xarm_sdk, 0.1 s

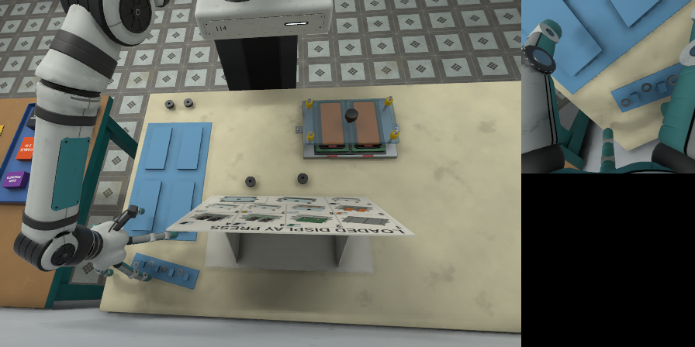R 662 -291 40, -14 5 -99, 99 -8 -15, 158, tips 0 -89 147, 113 -37 129, 53 72 147, -53 72 147, -112 -36 130. Base. Camera 760 110 739, -39 -10 -92, -3 99 -10
arm.set_servo_cartesian([662.1, -290.7, 39.9, -171.5, -2.1, 85.1])
arm.set_gripper_position(850)
arm.move_thumb(0.0, -88.5, 147.0)
arm.move_index(112.6, -36.8, 128.9)
arm.move_middle(52.6, 72.4, 146.8)
arm.move_ring(-52.6, 72.2, 146.9)
arm.move_little(-111.9, -36.2, 130.1)
base.move(0.0, 0.0, 0.0)

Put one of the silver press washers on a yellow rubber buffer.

arm.set_servo_cartesian([664.6, -290.7, 41.7, -171.9, -1.9, 84.7])
arm.set_gripper_position(773)
arm.move_thumb(0.0, -77.7, 146.5)
arm.move_index(111.8, -36.9, 129.1)
arm.move_middle(46.6, 64.4, 146.8)
arm.move_ring(-46.6, 64.2, 146.9)
arm.move_little(-113.0, -36.3, 129.0)
